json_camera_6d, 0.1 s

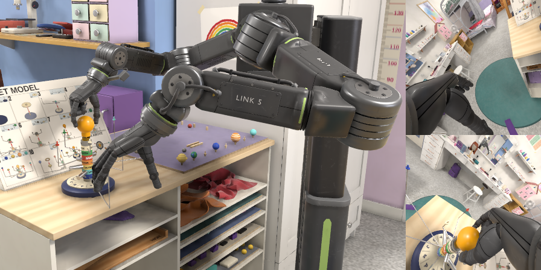R -326 -36 1313, -2 96 27, -76 16 -63, 33, tips 12 6 105, 13 67 105, 5 38 59, -8 35 52, -18 34 48. L -130 84 831, -2 96 27, 100 1 4, 81, tips 13 10 103, 18 -89 104, 3 -90 105, -11 -90 102, -24 -88 86. Base. Camera 525, 2 -96 -27
{"right": {"position": [-0.326, -0.036, 1.313], "rotation": [0.649, 0.220, -0.729, -0.761, 0.158, -0.630], "gripper": 0.033, "thumb": [0.012, 0.006, 0.105], "index": [0.013, 0.067, 0.105], "middle": [0.005, 0.038, 0.059], "ring": [-0.008, 0.035, 0.052], "little": [-0.018, 0.034, 0.048]}, "left": {"position": [-0.130, 0.084, 0.831], "rotation": [-0.035, -0.271, 0.962, 0.999, 0.013, 0.040], "gripper": 0.081, "thumb": [0.013, 0.010, 0.103], "index": [0.018, -0.089, 0.104], "middle": [0.003, -0.090, 0.105], "ring": [-0.011, -0.090, 0.102], "little": [-0.024, -0.088, 0.086]}, "base": [0.000, 0.000, 0.000]}

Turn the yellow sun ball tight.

{"right": {"position": [-0.326, -0.036, 1.313], "rotation": [0.649, 0.220, -0.729, -0.761, 0.158, -0.629], "gripper": 0.033, "thumb": [-0.001, 0.008, 0.105], "index": [0.024, 0.066, 0.105], "middle": [0.005, 0.038, 0.059], "ring": [-0.008, 0.035, 0.051], "little": [-0.018, 0.034, 0.047]}, "left": {"position": [-0.130, 0.084, 0.831], "rotation": [-0.035, -0.270, 0.962, 0.999, 0.014, 0.040], "gripper": 0.081, "thumb": [0.013, 0.010, 0.103], "index": [0.018, -0.089, 0.104], "middle": [0.003, -0.090, 0.105], "ring": [-0.011, -0.090, 0.102], "little": [-0.024, -0.088, 0.086]}, "base": [0.000, 0.000, 0.000]}
